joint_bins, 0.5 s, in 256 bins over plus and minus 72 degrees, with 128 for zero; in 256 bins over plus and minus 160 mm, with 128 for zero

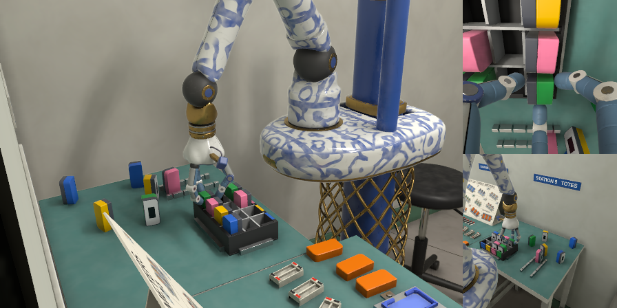R joints -25 31 -12 122 9 28 35, 432 87 72, 0 -3 -100, 88 -48 2, 38, tips 0 -28 146, 24 13 146, -23 13 146. Torso joints 561. Base. Camera 791 946 553, -41 -83 -38, -89 46 -4

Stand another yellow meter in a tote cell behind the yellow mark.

131 123 128 123 124 138 121 79 128 127 128 130 130 129 126 129 129 128 128 128 128
